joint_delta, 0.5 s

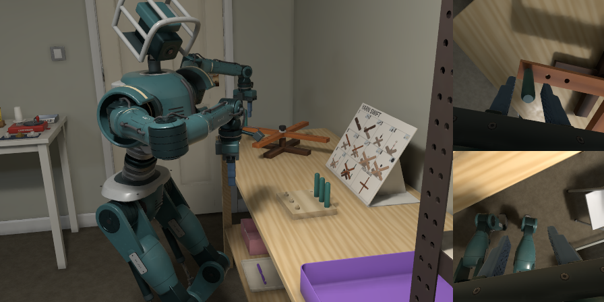R joints 93 42 -89 128 93 -90 68, 332 -121 172, 0 1 -100, 33 -95 -1, 58. L joints 67 121 -89 70 107 -77 21, 78 752 151, 0 0 -100, 96 -28 0, 40. Torso joints 368. Base. Camera 781 -1296 659, -35 89 -31, 93 36 -3

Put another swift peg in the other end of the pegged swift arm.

L474515570498497447501500
